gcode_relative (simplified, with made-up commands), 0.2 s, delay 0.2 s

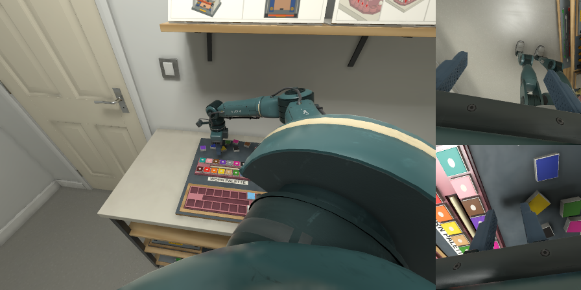R 432 -522 59, -7 -3 -100, 51 -86 -1, 35. L 347 350 357, 0 0 -100, 0 -100 0, 110. Base. Head -52 41. Camera 81 -66 590, 47 -59 -66, -78 -62 0

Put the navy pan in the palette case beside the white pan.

T1 G91 G1 X17.9 Y-8.2 Z-1.6 A1.0 B-1.1 C-0.1 S34.9
